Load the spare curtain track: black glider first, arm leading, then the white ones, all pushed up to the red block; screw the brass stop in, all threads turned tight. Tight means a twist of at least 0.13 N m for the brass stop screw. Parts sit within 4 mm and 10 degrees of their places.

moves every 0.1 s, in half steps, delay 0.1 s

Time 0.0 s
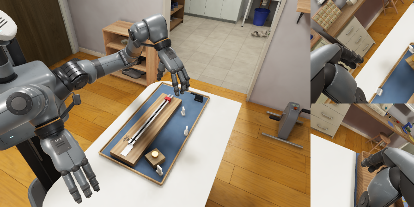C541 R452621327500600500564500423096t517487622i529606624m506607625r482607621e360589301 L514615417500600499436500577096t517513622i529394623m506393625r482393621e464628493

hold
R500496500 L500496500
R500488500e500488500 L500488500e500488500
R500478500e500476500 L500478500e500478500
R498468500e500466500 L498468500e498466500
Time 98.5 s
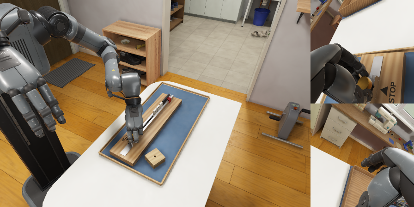C541 R439571335500600500576500435096t517487622i529606623m506607625r482607621e347542303 L477663394501600501495499600020t517472623i525433625m506435624r487458559e441614500

L504500503499610504500
L504498501500610502500
L504498501500612502500
L502498498500612502500
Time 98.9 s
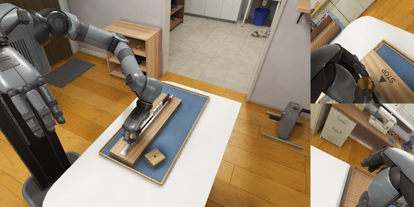C541 R439571335500600500576500435096t517487622i529606623m506607625r482607621e347542303 L478663395501600500575500566020t517471623i525433625m506435625r487458558e459607484

L500498498500614502500
L500498498500612500500e540476411
L500498498500590500500t500498499i500503499m500502499e536462435
L500498500500550500500t500499500i500499500m500499500
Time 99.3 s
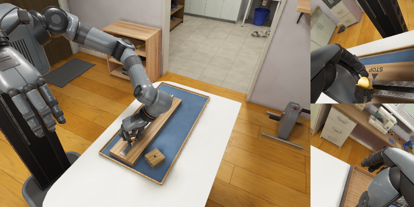C541 R439571335500600500576500435096t517487622i529606623m506607625r482607621e347542303 L478663395500600499600500498020t517472623i525434625m506436625r487458558e465605470

L500498500500520500500t500501500e510484485
Lt500501500i500498500m500498500
Lt500502500i500498500m500497500
Lt500503500i500497500m500497500
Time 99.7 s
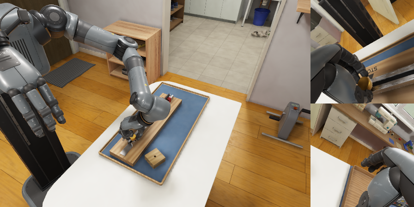C541 R439571335500600500576500435096t517487622i529606623m506607625r482607621e347542303 L478663395500600500597500475024t517474623i525432625m506434625r487458558e468601465

Lt500507500i501493500m500491500r500501503
Lr500501505
L500500500500498500500m500495500r500501506
L500500502500464500500i500499500r500501505
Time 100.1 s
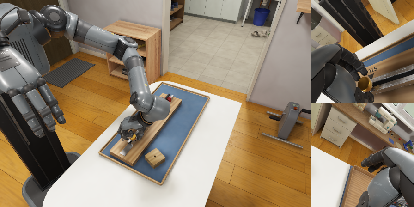C541 R439571335500600500576500435096t517487622i529606623m506607625r482607621e347542303 L478662395500600500597500475037t517480623i526425625m506426625r487459562e468601465

L499500504502420500500
L499498506502396500500r500500502
L499498506500390500500r500500501
L497498504500390500500e469484597
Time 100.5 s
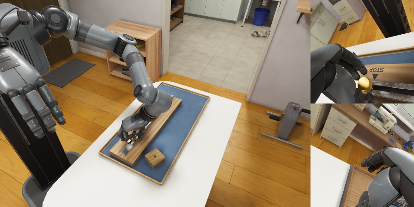C541 R439571335500600500576500435096t517487622i529606623m506607625r482607621e347542303 L478663395500600501595500532039t517481623i526425625m506425625r487460566e464601480

L498500500500390500500
L498500498500394498500
L498500500500398498500
L496498499498406500500
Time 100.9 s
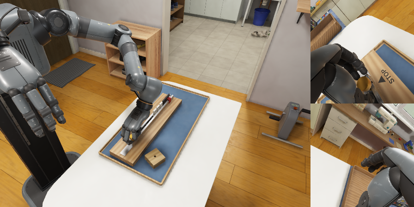C541 R439571335500600500576500435096t517487622i529606623m506607625r482607621e347542303 L478663395500600502543499590039t517481623i526425625m506425625r487460566e457596498

L496498497498414500500e457514544
L496500497498416498500
L498500498498410498500
L498498498498402498500e422600492
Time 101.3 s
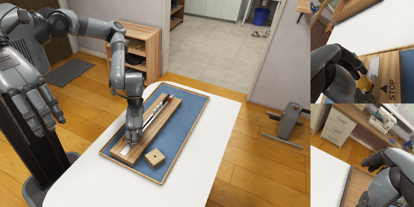C541 R439571335500600500576500435096t517487622i529606623m506607625r482607621e347542303 L477663395499600501480499598039t517481623i526425625m506425625r487460566e447604504

L500498498500394498500
L500500498500390498500
L500500498502388498500
L501500496502386498500
